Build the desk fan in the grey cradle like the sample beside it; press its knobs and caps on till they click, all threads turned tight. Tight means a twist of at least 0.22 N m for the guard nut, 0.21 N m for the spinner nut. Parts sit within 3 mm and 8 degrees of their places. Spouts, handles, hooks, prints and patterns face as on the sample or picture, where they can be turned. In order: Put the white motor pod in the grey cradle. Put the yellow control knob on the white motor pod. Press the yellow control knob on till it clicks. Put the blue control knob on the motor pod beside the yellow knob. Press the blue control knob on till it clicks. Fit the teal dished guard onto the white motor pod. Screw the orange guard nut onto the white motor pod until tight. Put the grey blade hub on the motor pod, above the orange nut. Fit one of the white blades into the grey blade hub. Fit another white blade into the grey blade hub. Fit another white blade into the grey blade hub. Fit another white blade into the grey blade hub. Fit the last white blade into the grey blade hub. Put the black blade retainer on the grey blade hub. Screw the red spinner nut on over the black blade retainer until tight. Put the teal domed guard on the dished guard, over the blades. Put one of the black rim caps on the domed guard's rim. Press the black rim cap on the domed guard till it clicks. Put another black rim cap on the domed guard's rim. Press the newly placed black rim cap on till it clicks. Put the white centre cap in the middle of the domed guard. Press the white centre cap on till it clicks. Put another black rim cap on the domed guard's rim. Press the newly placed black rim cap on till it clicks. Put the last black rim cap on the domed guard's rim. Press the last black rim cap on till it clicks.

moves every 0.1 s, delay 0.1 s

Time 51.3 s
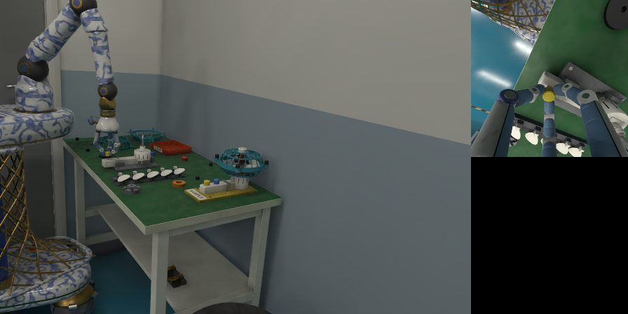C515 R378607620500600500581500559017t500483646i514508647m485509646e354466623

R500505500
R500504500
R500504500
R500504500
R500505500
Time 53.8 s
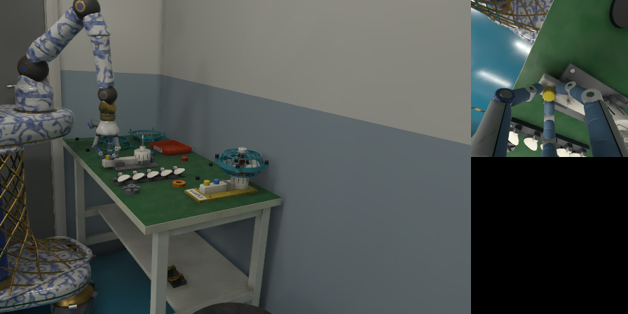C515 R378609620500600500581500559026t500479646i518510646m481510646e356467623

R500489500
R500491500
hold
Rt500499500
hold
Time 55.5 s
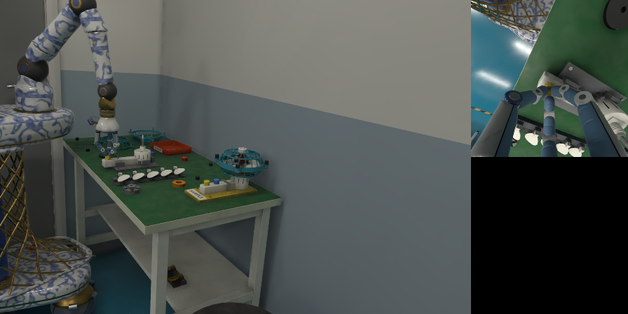C515 R378607620500600501581499559006t500490646i509505647m489506646e354466622

R501505500t500505497i492496495m507496496
R502508501
R502509502
Rt500505498i492496496
hold
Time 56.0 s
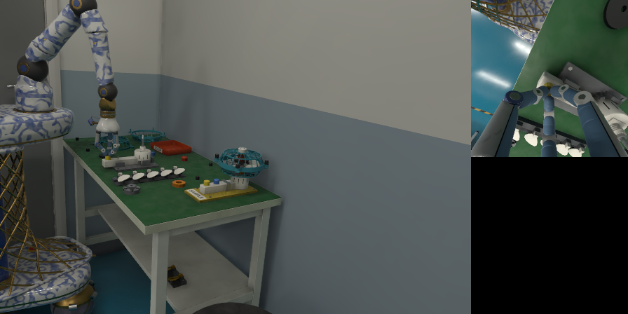C515 R378607620500600501581499559006t500489646i509505646m489505646e355466622

hold
R502495502t500504498i494497497m505498497
R503481506t500496500i502502499m499502499
R509468516500499500500t500486501i513508502m488508502
R516463526500497500500t500484501i516509502m486509502
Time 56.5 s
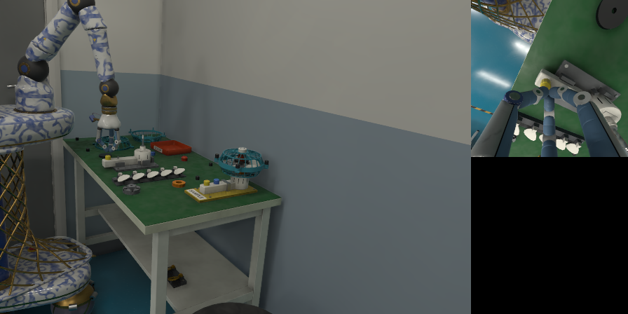C515 R380599623500600501581499559011t500485646i511506645m488507645e349461626

R522462534500496500500
R524463539500496500500
R525470544500495500500
R527482548500494500500
R526501549500494500500
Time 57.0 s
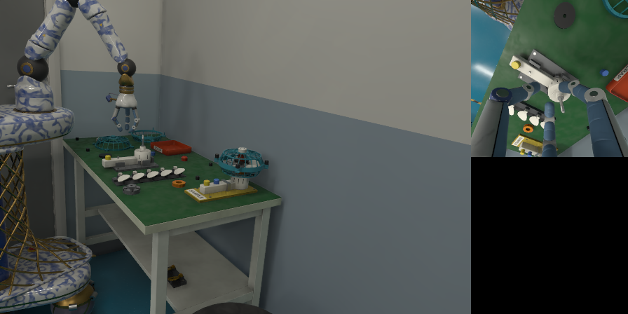C515 R393583642500600500576500565035t500474646i522513647m478513646e341456634

R524518549501494500500
R521532546501494500500
R518539543501494499500
R516542542500495499500
R514541540500495499500
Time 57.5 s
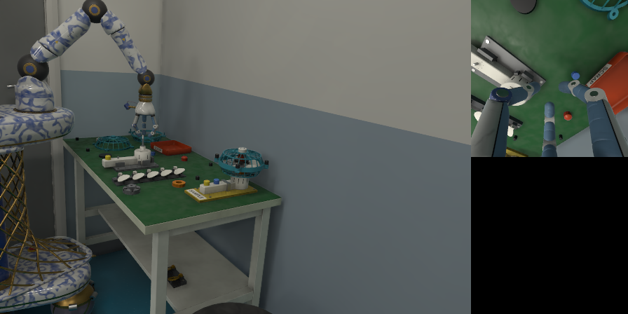C515 R405596668500600500568500573036t500474646i523513647m478513646e356468647

R512536534501496499500
R509529526501497499500
R505520517
R502511511
R501505505501499500500
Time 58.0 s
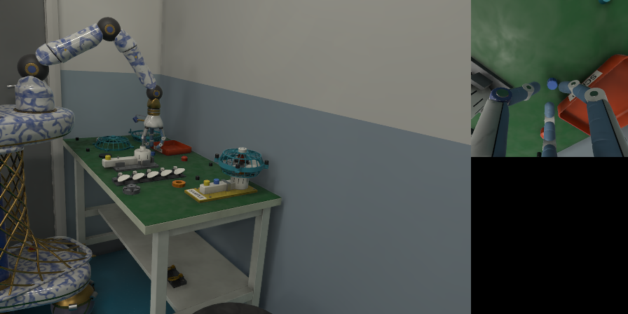C515 R411612683500600500564500577036t500474646i523513647m478513646e366485660

hold
hold
hold
hold
R500510499
R500519499500500499500
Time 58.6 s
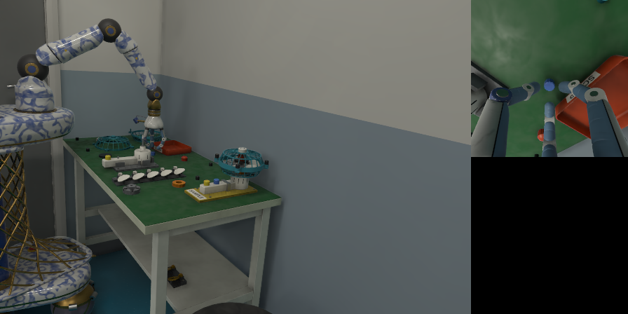C515 R411613683500600501563500577036t500474646i523513647m478513646e366486659

R501518500
R500512500
R500506500
hold
hold
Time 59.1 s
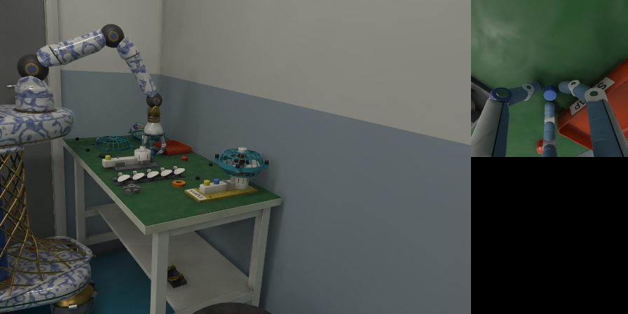C515 R411620683501600501563499577036t500474646i523513647m478513646e369491661

hold
Rt500504500i495497500m504498500
hold
Rt500504500i495497500m504498500
Rt500504500i495497499m504497500
Rt500504500i495497499
Rt500504500i495498500m504497500
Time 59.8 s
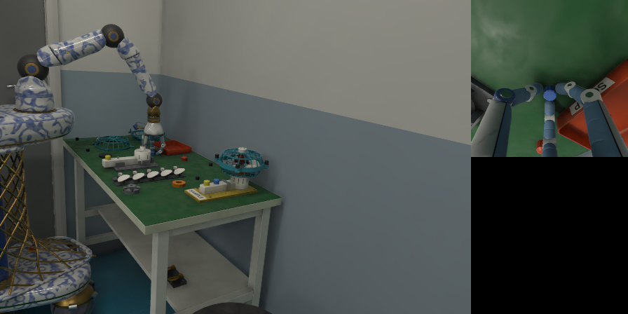C515 R411620683501600501563499577023t500480646i516509647m483510646e369491661

Rt500504500i496498500m504498500
Rt500501500i499499500m501499500
Rt500504498i495497497m505497497
Rt500507497i491495495m509495495
Rt500508496i490494494m511494494
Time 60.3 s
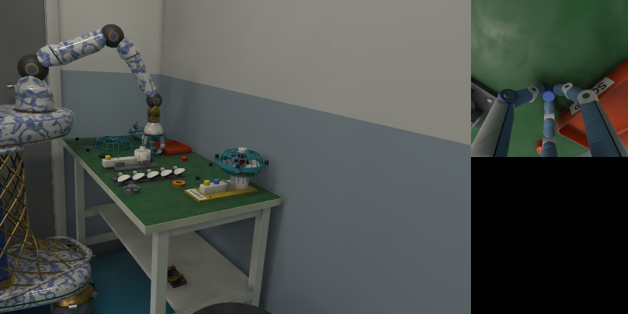C515 R411620683501600501563499577017t500483647i513508646m485509646e369491661

hold
hold
hold
R500490500
R500479498
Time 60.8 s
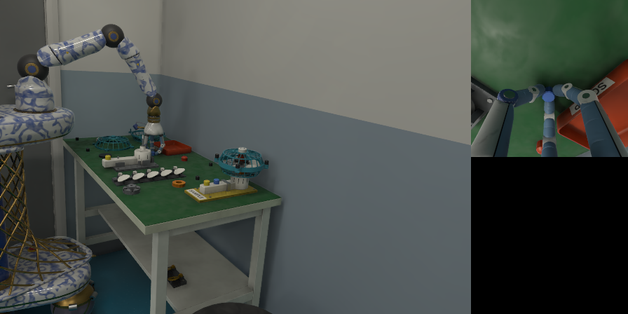C515 R411620683501600501563499577017t500483646i513507646m485509646e369491661

R497467490500499500500
R494458481499497500500
R490457469499494500500
R487462458500492501500
R484467451500491501500
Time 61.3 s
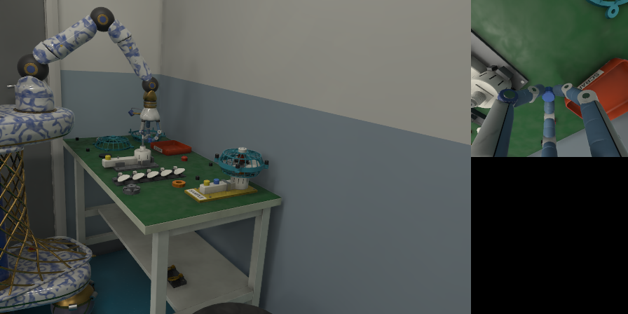C515 R406598670501600500557499582017t500483646i513507646m485509646e359472649

R482470449500490501500
R480472449499489501500
R480475449499489501500
R479486450499490501500
R479500453499491501500
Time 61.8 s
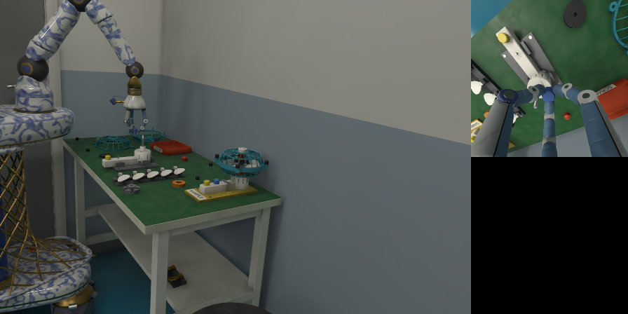C515 R395585643501600500539499592017t500483646i513507646m485509646e345458632

R483520460500492501500
R486536469500494501500
R490540478499497500500
R493534486499498500500
R495524492
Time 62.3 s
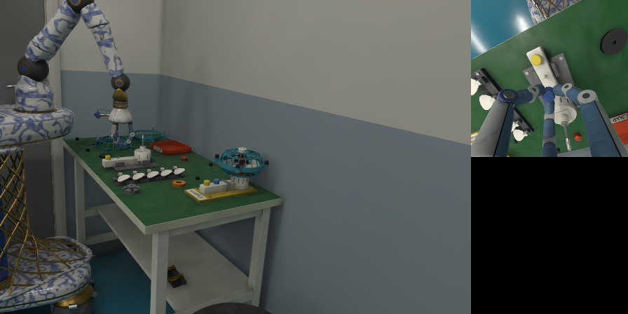C515 R388600628500600500531500595017t500483646i513507646m485509646e350462625

R498514495
R499506498
hold
hold
R500500500
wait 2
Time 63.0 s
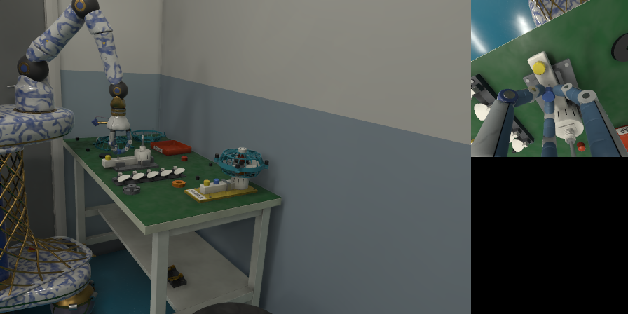C515 R387605626500600500530500595017t500483646i513507646m485509646e356467624

hold
R499502500i492494495m509494495
R498504500
R499505500501500499500
R500505500
R500505499500500500500
R500505500
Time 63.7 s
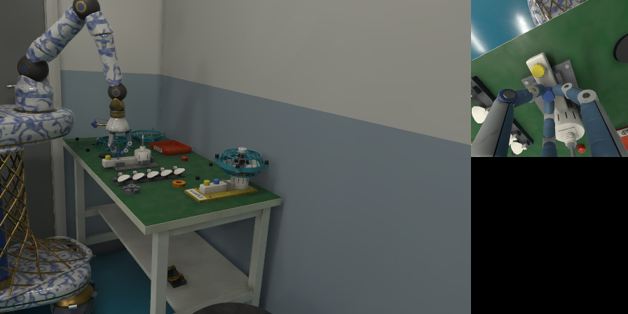C515 R386607626501600501530499595017t500483646i513507646m485508646e357468623

R500505500
R500505500
R500505500
R500504500
R500503500
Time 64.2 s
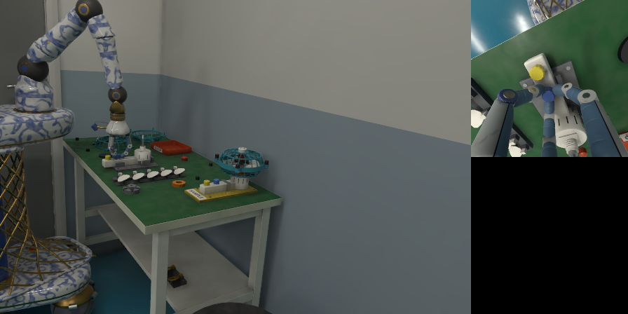C515 R386611626501600500530499595016t500483646i513507645m485508646e359471623

hold
R500500500
hold
R500500500
hold
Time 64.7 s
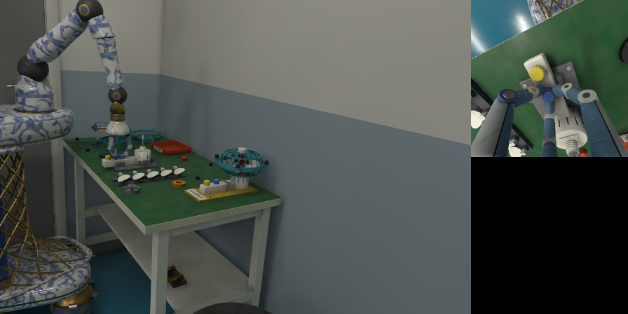C515 R386611626501600500530500595016t500483646i513507645m485509646e360471624

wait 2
Rt500505498i494497498m505496498
Rt500501500i499499500m501499500
Rt500499500i501500500m499500500
Rt500498500i501500500m499501500
Ri502501499m499501499
Rt500498500m499501500
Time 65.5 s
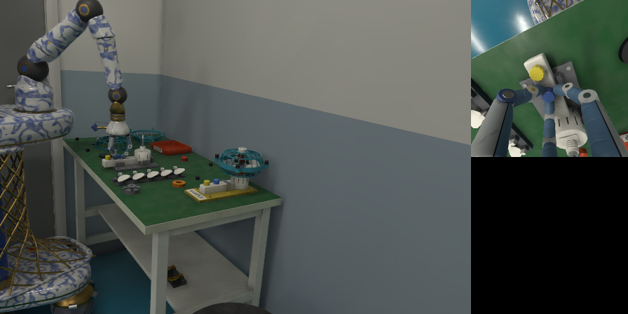C515 R386611626501600500530500595020t500481646i514508646m484510646e359471623

Rm499500500
hold
R500498500t500499500
R500493500
R499489500i502501501m499501500
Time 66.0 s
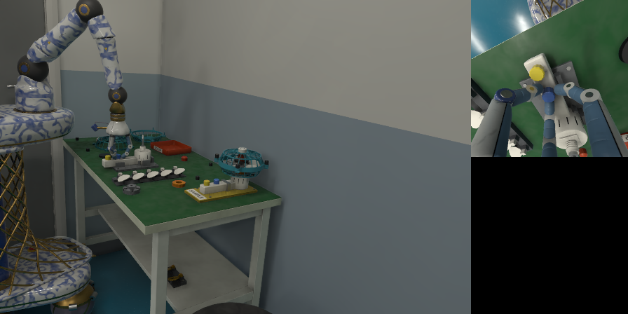C515 R386610626501600500530500595022t500479646i516508645m483510646e359470623

R500488500t500499500i503502501
R501491500m498501500
R500495500
Ri501501501
hold
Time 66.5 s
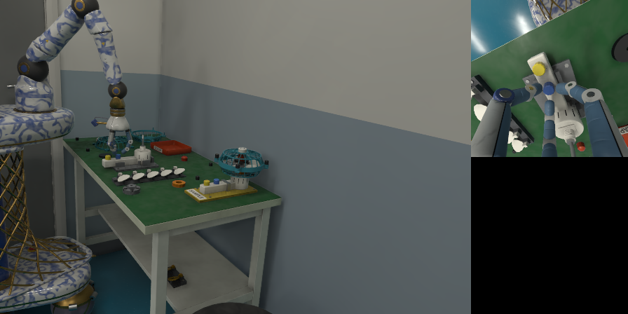C515 R386605626501600500530500595026t500478646i518510646m481511646e356467623

hold
R501501500499500500500t500503501i497498500m502499501
Rt500504501i495498500m503498501
R500501500t500505500i495498500m504498500
R500501500t500506500i495497500m505497500
R500501500t500506500i495497500m505497500
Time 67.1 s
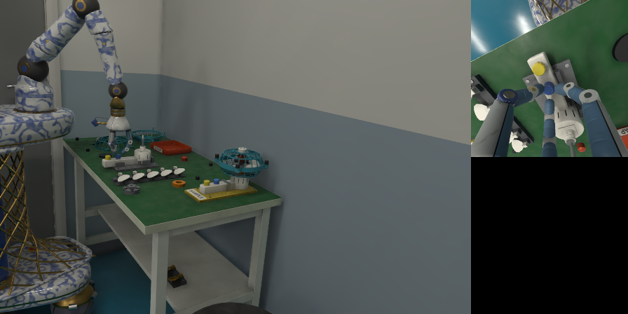C515 R386606626501600499530500595020t500482647i515509647m483510647e356467624

R500501500t500505500i495497500m505497500
R500501500t500506500i495497500m505497500
R501501500t500505500i495497500m505497500
R500502500t500505500i495497500m505497500
R500504500t500506496i491495495m508495495
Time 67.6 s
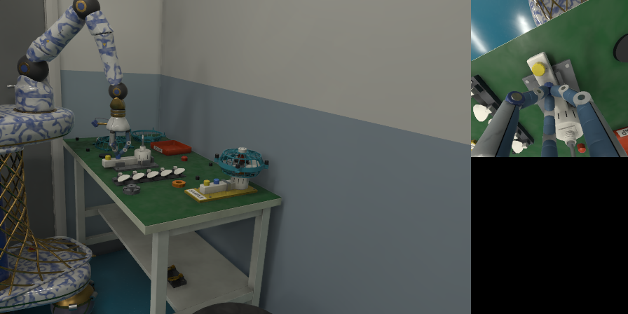C515 R387606626501600499530500595006t500490647i509505648m490506648e356468624

R500506500
R500508500
R500509499500500501500
R500510499
hold
